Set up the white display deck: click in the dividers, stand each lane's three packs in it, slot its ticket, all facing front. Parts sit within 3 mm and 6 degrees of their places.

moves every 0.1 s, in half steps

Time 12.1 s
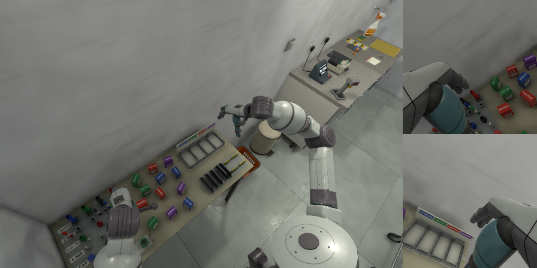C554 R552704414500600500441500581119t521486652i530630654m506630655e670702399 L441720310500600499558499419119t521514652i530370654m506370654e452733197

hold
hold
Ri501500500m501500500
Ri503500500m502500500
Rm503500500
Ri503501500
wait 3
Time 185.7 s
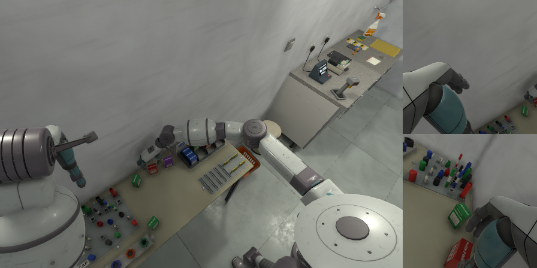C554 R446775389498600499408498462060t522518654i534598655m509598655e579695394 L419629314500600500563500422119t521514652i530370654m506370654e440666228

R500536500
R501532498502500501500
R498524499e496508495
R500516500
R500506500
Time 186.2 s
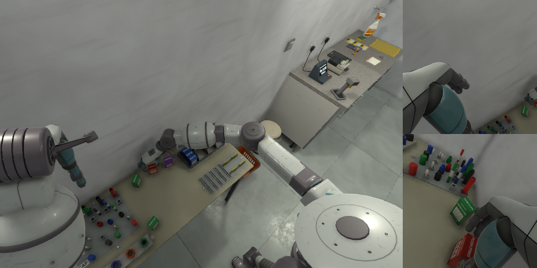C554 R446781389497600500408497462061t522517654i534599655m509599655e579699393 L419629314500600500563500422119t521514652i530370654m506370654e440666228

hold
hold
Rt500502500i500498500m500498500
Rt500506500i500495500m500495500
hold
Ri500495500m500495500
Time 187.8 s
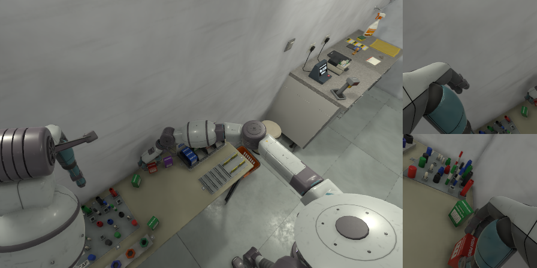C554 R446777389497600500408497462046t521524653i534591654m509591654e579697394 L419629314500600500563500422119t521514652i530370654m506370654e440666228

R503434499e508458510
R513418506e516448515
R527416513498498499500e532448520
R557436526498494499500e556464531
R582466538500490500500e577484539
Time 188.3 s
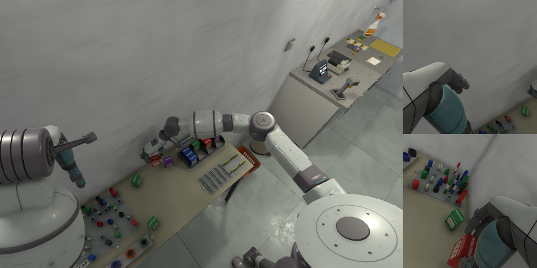C554 R454759392497600500409497459046t521524653i534591654m509591654e587686399 L419629313500600500563500422119t521514652i530370654m506370654e440666228

R597488545500490500500e590498541
R599494546498490499500e592502534
R600498544498490499500e591506529
R600502544498490499500e590508526
R600502544498490499500e588508522
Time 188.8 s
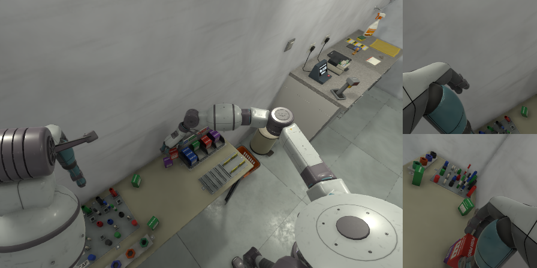C554 R480757404496600500413497452046t521524653i534591654m509591654e611686408 L419629314500600500563500422119t521514652i530370654m506370654e440666228

R602504545498490499500e585510518
R599500549498490499500e584506513
R600502547498490499500e582508509
R600502544499490497500e581508506
R600502544499490497500e581506504
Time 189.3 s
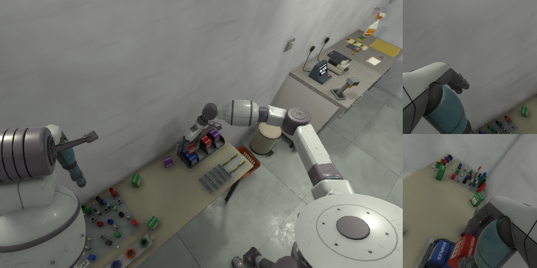C554 R506757416496600499417497444046t522524653i534591654m509591654e634688411 L419629314500600500563500422119t521514652i530370654m506370654e440666228

R600502544498490499500e577506501
R599500546500490500500e577504499
R599502546499490497500e571504496
R597504545499490497500e565504494
R587514538498492499500e556506493
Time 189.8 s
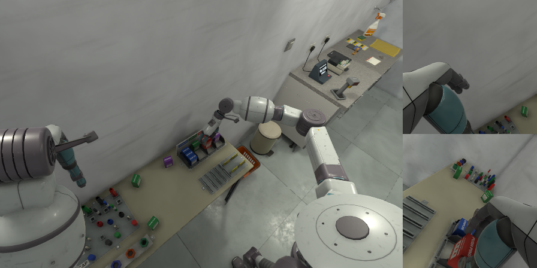C554 R532758428496600499422497437046t522524653i534591654m509591654e653689411 L419629314500600500563500422119t521514652i530370654m506370654e440666228

R572526532500494500500
R542538520501496498500t502511499
R515540510
R500530500
hold
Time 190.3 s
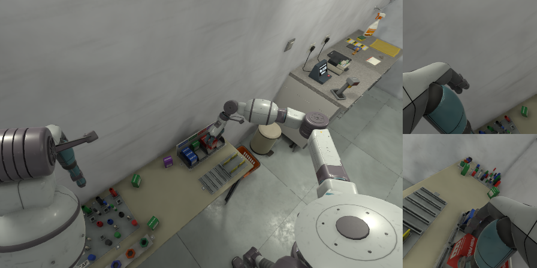C554 R540766431497600499424497435046t522524653i534591654m509591654e660693410 L419629314500600500563499422119t521514652i530370654m506370654e440666228

hold
hold
hold
hold
R498516503
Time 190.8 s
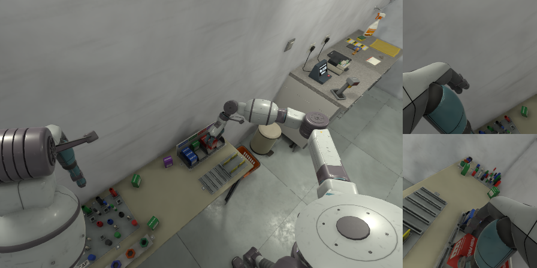C554 R540766431497600499424497435046t522524653i534591654m509591654e660693410 L419629314500600500563500422119t521514652i530370654m506370654e440666228

R495534504502498501500
R494546506e491516499
R494542506e491514499
R498538503e491514499
R499534502e494514498
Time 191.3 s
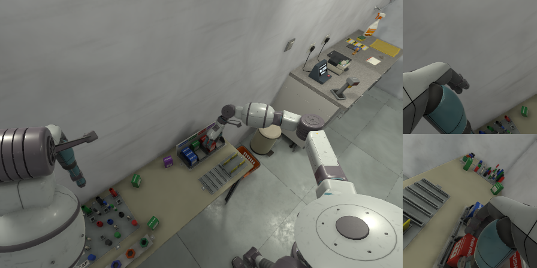C554 R539776432497600500424497435046t522524653i534591654m509591654e657697410 L419629314500600500563500422119t521514652i530370654m506370654e440666228

R499526502e496510500
R500522500502500501500e498508499
R500512500
hold
hold
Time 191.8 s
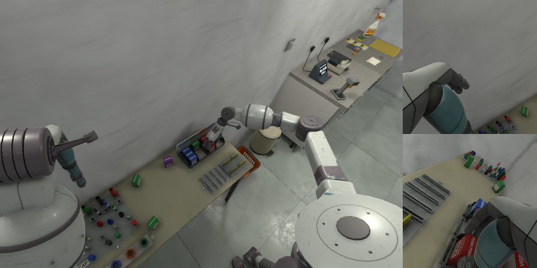C554 R538780433496600501424497435046t522524653i534591654m509591654e656698410 L419629314500600500563500422119t521514652i530370654m506370654e440666228

hold
Rt500508499i499496500m499496499
R500502500t500503500i500499500m500499500
Rt500499500i500501500m500501500
hold
Rt500499500i500501500m500501500
Ri500501500m500501500
Rt500497500i500503500m500503500
Rt500493500i500507500m500507500
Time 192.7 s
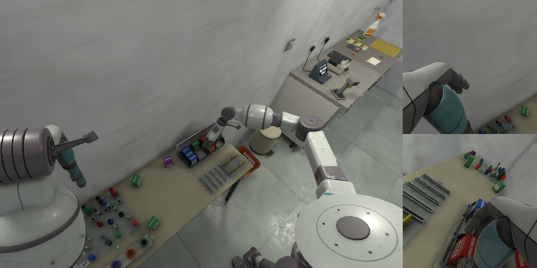C554 R538780432496600501424497435051t522521654i534593655m509593655e656698410 L419629314500600500563500422119t521514652i530370654m506370654e440666228

Rt500494500i500506500
Rt500497500
hold
hold
R500496500t499501500
R500480500
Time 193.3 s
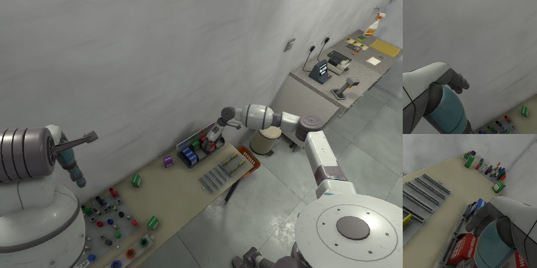C554 R538780432496600501424497435062t522516653i534599655m509599655e656698410 L419629314500600500563500422119t521514652i530370654m506370654e440666228

R497462498
R486454481
R474456460498498499500
R458468436498496499500e482482505
R447482419500494500500e472484506
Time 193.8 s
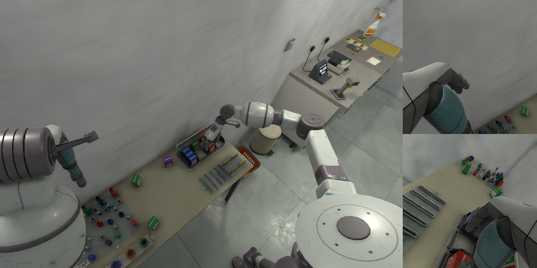C554 R533770425496600500425497434062t521517653i534599655m509599655e655694410 L419629314500600500563500422119t521514652i530370654m506370654e440666228

R442496409500494500500e464492505
R439496409500494500500e460496503
R440500408497494501500e453500503
R442500409497494501500e451500502
R439500409500494500500e445500501
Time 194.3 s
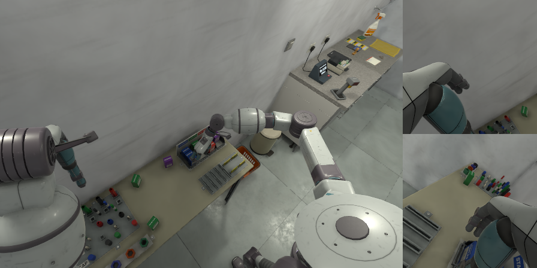C554 R518770401497600500429497430062t521517653i534599655m509599655e644693411 L419629314500600500563499422119t521514652i530370654m506370654e440666228

R440498408500494500500e443498500
R440500408499494502500e437498498
R440500408499494502500e436500497
R439500409500494500500e430500494
R442502409498494499500e427500492
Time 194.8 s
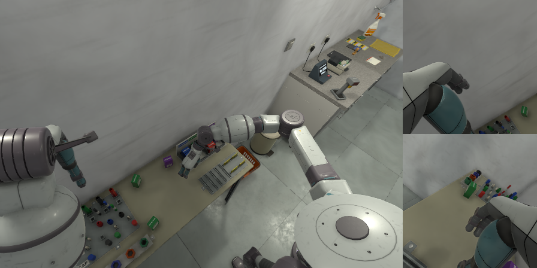C554 R502770376497600500433498426062t521517653i534599655m509599655e627692411 L419629314500600500563499422119t521514652i530370654m506370654e440667228

R441498410499494502500e426496489
R442500409499494502500e424498485
R439498409499494502500e422498481
R439500409500494500500e420500478
R439500409500496500500e419500475
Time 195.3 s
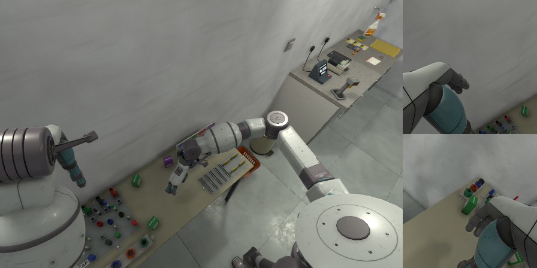C554 R486769352498600499437498422062t521517653i534599655m509599655e606691406 L419629314500600500563500422119t521514652i530370654m506370654e440666228

R439500409500496500500e418498472
R442500409499494502500e418500469
R442500409499494502500e418502465
R439498409500494500500e417502459
R441498410500494500500e417500455
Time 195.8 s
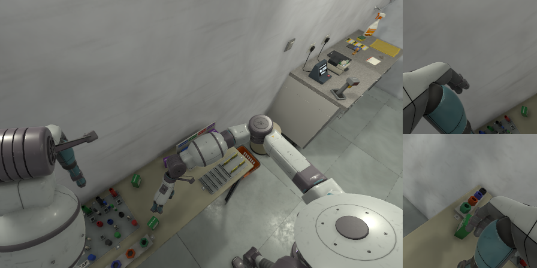C554 R470769328498600499441498419062t521517653i534599655m509599655e584691397 L419629314500600500563500422119t521514652i530370654m506370654e440666228

R445502415499494502500e426504456
R451502424499496502500e435504457
R462508440e450508463
R474512460500498500500e465510473
R488510481
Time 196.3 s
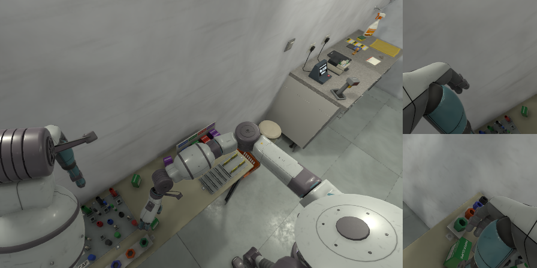C554 R459771310499600498444498417062t521517653i534599655m509599655e568693386 L419629314500600500563500422119t521514652i530370654m506370654e440666228

R496502495
hold
hold
R500518500499500502500
R497536501
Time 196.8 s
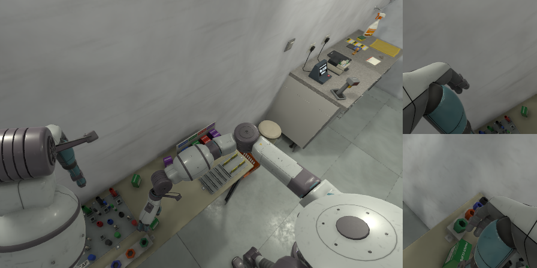C554 R458772310498600498444497417062t521517653i534599655m509599655e567694386 L419629314500600500563500422119t521514652i530370654m506370654e440666228

R497544501
R498536499e498516496
R500520500
hold
hold
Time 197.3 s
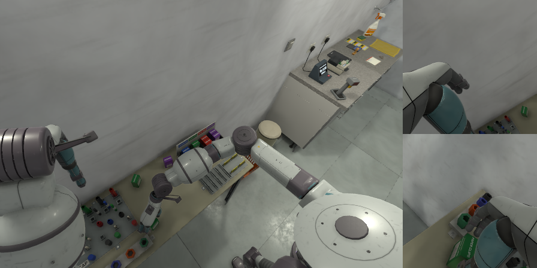C554 R458780310498600498444497417062t521517653i534599655m509599655e567698385 L419629314500600500563500422119t521514652i530370654m506370654e440666228

hold
hold
hold
Rt500503500i500496500m500496500
Rt500505500i500495500m500495500
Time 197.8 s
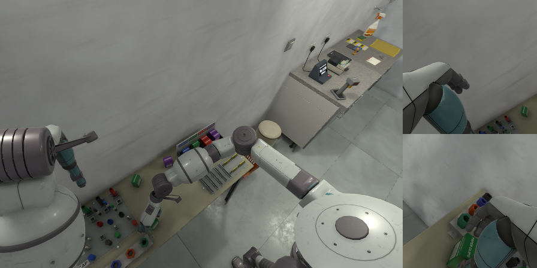C554 R458780310498600498444497417061t521517654i534599655m509599655e567698385 L419629314500600500563500422119t521514652i530370654m506370654e440667228

Ri500495500m500495500
Rt500505500i500495500m500495500
Rt500504500i500495500m500495500
Rt500504500i500495500m500495500
Rt500501500i500499500m500499500
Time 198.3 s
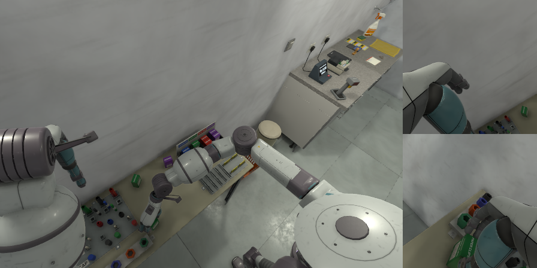C554 R458780310498600498444497417048t521522654i534591655m509591655e567698385 L419629314500600500563500422119t521514652i530370654m506370654e440666228

Rt501506499i499498500m500498499
Rt501510498i499497499m500497498
Rt501511498i499496499m500496498
R500492500t500511498i500493499m500494499
R500474500
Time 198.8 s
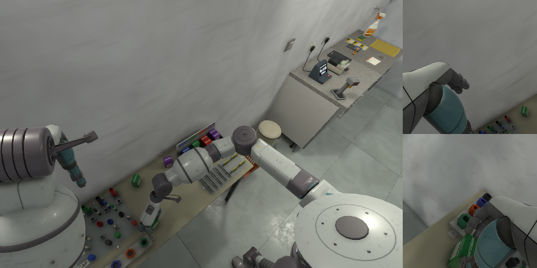C554 R458779310498600498444497417046t522524653i534591655m509591654e567698385 L419629314500600500563500422119t521514652i530370654m506370654e440667228

R500452500
R500436500i499494499e503460507
R505424508e510450511
R510414521e522446518
R523426545500504500500
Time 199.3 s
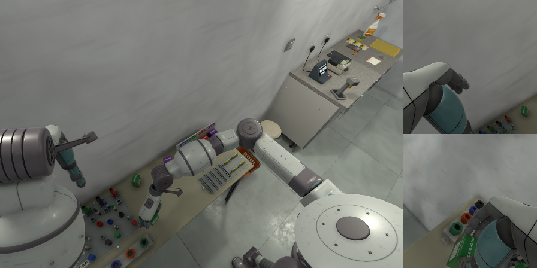C554 R459760313497600498444497417046t521524653i534591655m510591654e569688388 L419629313500600500563500422119t521514652i530370654m506370654e440666228

R539452572500506500500
R550480593500506500500e574494547
R553494600498506499500e580500546
R551500599498506499500e578502542
R552502597501506498500e578504538
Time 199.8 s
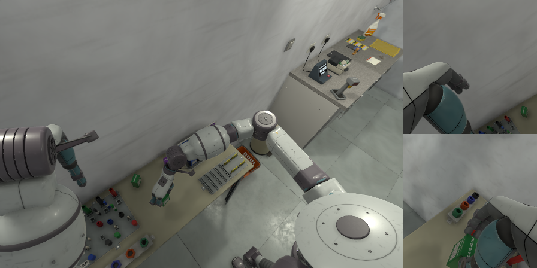C554 R472756337497600498439496421046t521524653i534591655m510591654e588685400 L419630314500600500563499422119t521514652i530370654m506370654e440666228

R552500597501506498500e578504533
R551496599500506500500e576502529
R552502597498508499500e574506525
R551502599499508497500e572506522
R551500599501506498500e569504518
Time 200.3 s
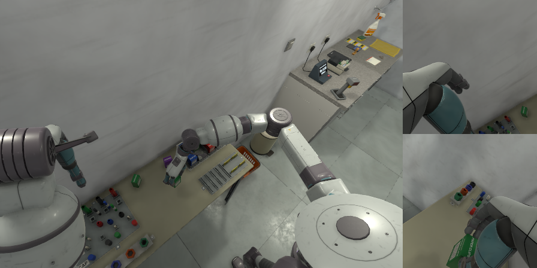C554 R484755360497600498435496424046t521524653i534590655m510591654e609686407 L419629314500600500563500422119t521514652i530370654m506370654e440666228

R552502597501506498500e568506517
R552502597501506498500e565504513
R551498599500506500500e562504511
R551498599500506500500e558502509
R552504597501508498500e555506506
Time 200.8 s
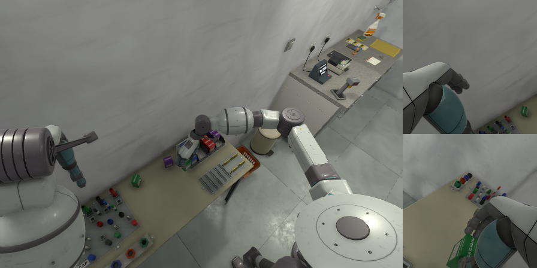C554 R500756389497600498430496429046t521524653i534590655m510591654e626688411 L419630314500600500563499422119t521514652i530370654m506370654e440666228

R551500599501508498500e552502504
R551498599500506500500e547502504
R552502597500506500500e541504502
R551502596501506498500e538504500
R547502594501508498500e531502500
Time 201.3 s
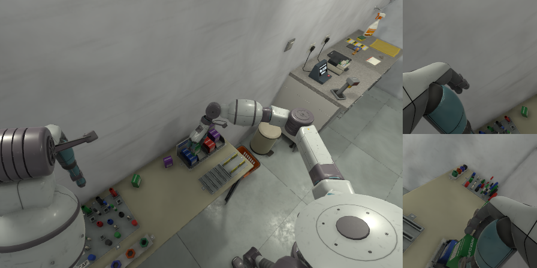C554 R513755415497600498426496433046t521524653i534590655m510591654e638689412 L419629314500600500563500422119t521514652i530370654m506370654e440666228

R543518582501506498500e524510499
R531530560e514514500
R514538530500502500500e504516498
R505538508
R500516500
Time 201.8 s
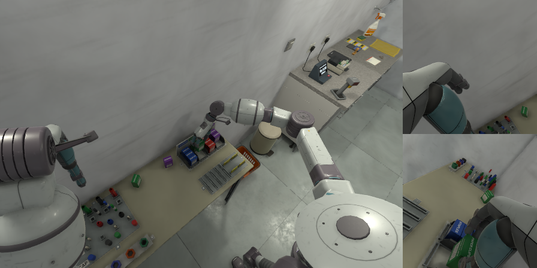C554 R519763425497600498424496435046t521524653i534590655m509591654e642693411 L419629314500600500563500422119t521514652i530370654m506370654e440666228

hold
hold
hold
R497516501502500501500
R494534501502502501500
